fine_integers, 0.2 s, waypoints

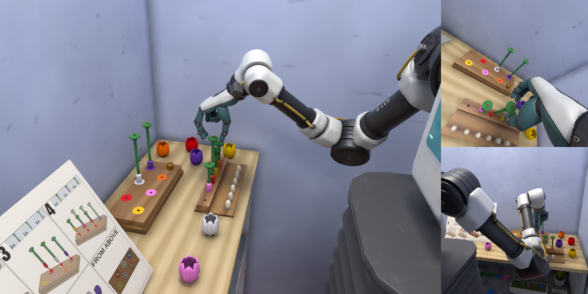R 467 -355 186, 0 0 -100, 99 -14 0, 35, tips 15 22 125, 23 72 126, 6 72 125, -10 40 66, -22 39 59. Base. Camera 292 452 597, 16 -86 -48, -98 -20 3
46666,-35532,18571,-23675,-20616,-31,3537,1546,2151,12451,2347,7189,12555,640,7187,12534,-992,4002,6590,-2166,3943,5925,0,0,0

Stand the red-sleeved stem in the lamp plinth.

46691,-35531,18217,-23675,-20618,-37,2130,1453,2842,12454,2347,6271,12556,638,6374,12534,-997,4000,6549,-2118,3929,5875,-10,-51,-1
